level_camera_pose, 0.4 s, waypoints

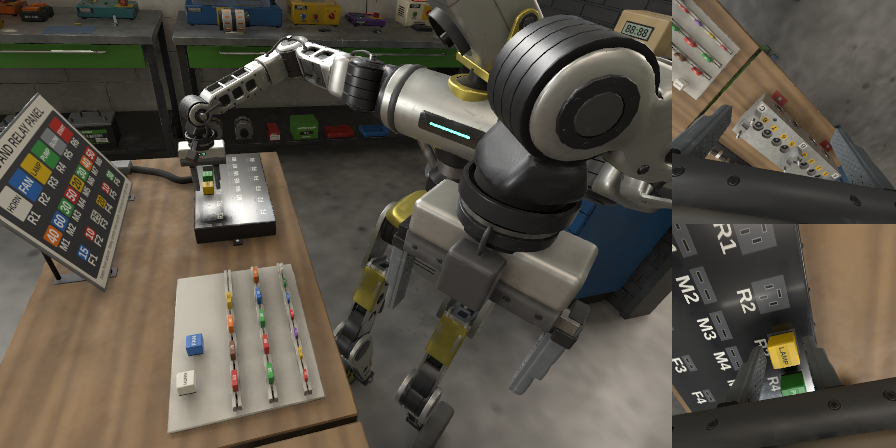R -305 581 873, 0 100 0, -96 0 -27, 42. L 123 266 198, 0 100 0, 75 0 -66, 110. Base. Camera 634, 5 62 78, 100 -8 0
R424645468500600500404500473042 L531567300500600500575500434110 B500500500

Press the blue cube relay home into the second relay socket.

R426639457
